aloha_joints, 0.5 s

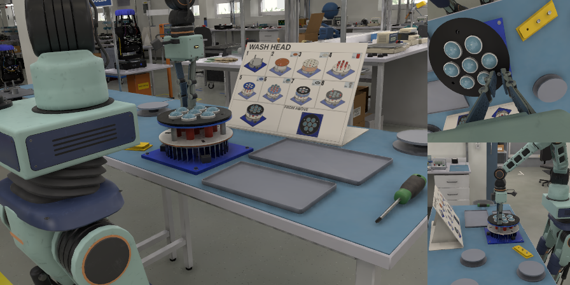R joints -62 39 -55 117 44 47 158, 434 133 135, 0 0 -100, -5 100 0, 15. Torso joints 440. Base. Camera -334 -738 371, 67 68 -30, 70 -71 -6
[-1.090, 0.677, -0.965, 2.048, 0.776, 0.827, 2.753, 0.11, 0.440, 0.000, 0.000, 0.000]

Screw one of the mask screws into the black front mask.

[-1.065, 0.646, -0.934, 2.041, 0.726, 0.826, 2.615, 0.11, 0.439, 0.000, 0.000, 0.000]
